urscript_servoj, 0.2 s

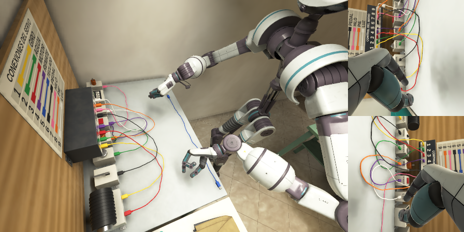R joints 40 35 -50 118 9 -59 -15, 670 -58 168, 68 -28 -68, 43 90 6, 11, tips 22 36 153, 24 80 155, 8 54 93. L joints -13 62 -15 135 -16 -62 22, 455 412 101, 37 65 -67, -89 45 -5, 11, tips 22 -36 153, 23 -80 155, 9 -54 93. Torso joints 554. Base. Camera 647 699 869, -12 -64 -76, -99 2 14
servoj([0.6951, 0.6062, -0.8651, 2.0657, 0.1555, -1.0363, -0.2690]) # right
rq_move(232) # right
set_thumb([0.022, 0.036, 0.153]) # right
set_index([0.024, 0.080, 0.155]) # right
set_middle([0.008, 0.054, 0.093]) # right
servoj([-0.2303, 1.0779, -0.2660, 2.3531, -0.2849, -1.0904, 0.3868]) # left
rq_move(231) # left
set_thumb([0.022, -0.036, 0.153]) # left
set_index([0.023, -0.080, 0.155]) # left
set_middle([0.009, -0.054, 0.093]) # left
set_torso([0.554])
set_base([0.000, 0.000, 0.0000])

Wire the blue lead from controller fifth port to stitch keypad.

servoj([0.5891, 0.6348, -0.8378, 2.1396, -0.0045, -1.1275, -0.1616]) # right
set_index([0.023, 0.080, 0.155]) # right
servoj([-0.2965, 0.9987, -0.2611, 2.4148, -0.3871, -1.2804, 0.4178]) # left
set_index([0.023, -0.081, 0.155]) # left
